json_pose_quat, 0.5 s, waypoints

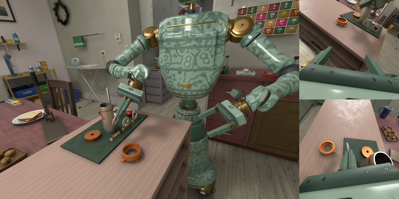R 552 -204 123, 76 -18 -62, 6 -94 34, 1. L 458 123 73, 30 -82 -48, -93 -37 5, 102. Base. Camera 959 111 379, -85 -37 -38, -38 92 -6
{"right": {"position": [0.552, -0.204, 0.123], "rotation": [0.146, 0.895, 0.101, 0.409], "gripper": 0.001}, "left": {"position": [0.458, 0.123, 0.073], "rotation": [0.304, 0.719, -0.474, 0.408], "gripper": 0.102}, "base": [0.000, 0.000, 0.000]}

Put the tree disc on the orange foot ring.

{"right": {"position": [0.590, -0.150, 0.125], "rotation": [0.242, 0.790, 0.414, 0.381], "gripper": 0.000}, "left": {"position": [0.547, 0.001, 0.082], "rotation": [0.223, 0.783, -0.429, 0.392]}}
